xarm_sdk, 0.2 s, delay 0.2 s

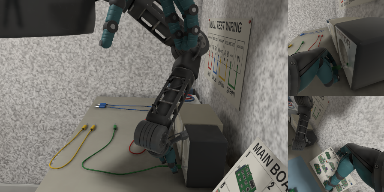R 389 -97 464, 8 -10 -99, 60 80 -3, 96, tips 15 -12 123, 21 106 124, 4 106 125, -13 107 122. L 296 253 27, 33 24 -91, 58 -82 -1, 2, tips 16 -34 106, 19 -58 108, 6 -45 63, -10 -43 55. Base. Camera 587 -414 495, -51 81 -30, 84 54 2
right.set_servo_cartesian([389.4, -96.8, 463.7, -178.0, 7.4, 143.6])
right.set_gripper_position(850)
right.move_thumb(15.0, -12.0, 123.1)
right.move_index(21.1, 105.7, 124.2)
right.move_middle(4.0, 106.3, 125.3)
right.move_ring(-12.5, 106.7, 121.6)
left.set_servo_cartesian([295.8, 252.5, 26.6, -179.5, -24.2, 35.1])
left.set_gripper_position(17)
left.move_thumb(16.3, -34.2, 106.0)
left.move_index(18.6, -57.7, 108.3)
left.move_middle(6.5, -44.5, 63.0)
left.move_ring(-10.1, -43.2, 55.4)
base.move(0.0, 0.0, 0.0)

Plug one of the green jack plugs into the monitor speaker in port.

right.set_servo_cartesian([390.4, -95.9, 464.2, -178.1, 7.4, 143.6])
left.set_servo_cartesian([308.6, 260.2, 27.2, -179.5, -24.4, 35.3])
left.set_gripper_position(0)
left.move_thumb(19.9, -52.0, 95.9)
left.move_index(22.0, -40.1, 97.0)
left.move_middle(6.5, -44.5, 62.9)
left.move_ring(-10.0, -42.7, 55.9)
